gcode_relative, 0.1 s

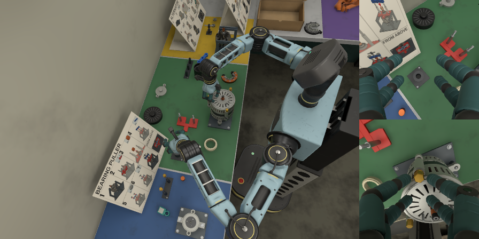R 451 -24 179, -9 0 -100, -12 -99 1, 21, tips 18 -19 131, 19 19 131, -19 19 131, -19 -18 131. L 494 299 236, 61 -28 -74, -42 -91 0, 47, tips 19 32 131, 19 -32 131, -19 -32 131, -19 32 131. Base. Camera 168 585 1198, 32 -36 -88, -87 -48 -12

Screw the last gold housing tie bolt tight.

T1 G91 G1 X1.1 Y-3.4 Z-0.7 A0.0 B0.0 C11.1 S21.2
